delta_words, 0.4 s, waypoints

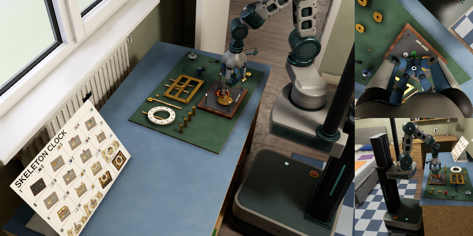R 244 1017 1300, -1 100 0, -52 -1 -85, 7, tips 0 -13 156, 13 0 157, 0 13 157, -13 0 157. Base. Camera 1139, 0 70 72, 100 0 0

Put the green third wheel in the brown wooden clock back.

R left 1 down 33 cw 1 close 7t500510495i482500490m500483491r518500490 B500500500
